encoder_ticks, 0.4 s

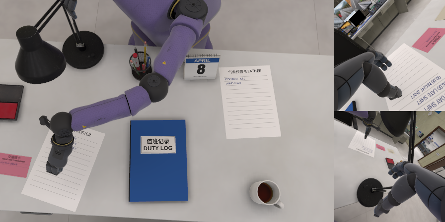R joints 153 11 -81 113 -80 97 -77, 414 16 260, 0 0 -100, 100 0 0, 83, tips 17 -11 104, 26 92 107, 7 92 107. L joints 117 30 -93 52 69 -71 55, 800 320 91, -1 -8 -100, -88 -47 5, 62, tips 17 -2 106, 26 -79 107, 7 -79 107. Torso joints 121. Camera 619 648 1090, -19 -20 -96, -74 67 0
3786,2172,1130,3333,1143,3154,1174,83,17,-11,104,26,92,107,7,92,107,3376,2385,991,2638,2837,1240,2672,62,17,-2,106,26,-79,107,7,-79,107,121

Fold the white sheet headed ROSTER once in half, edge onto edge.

3786,2173,1131,3333,1143,3154,1175,83,17,-11,104,26,92,107,7,92,107,3349,2297,974,2511,2796,1270,2661,62,17,-1,105,26,-78,107,7,-79,106,121
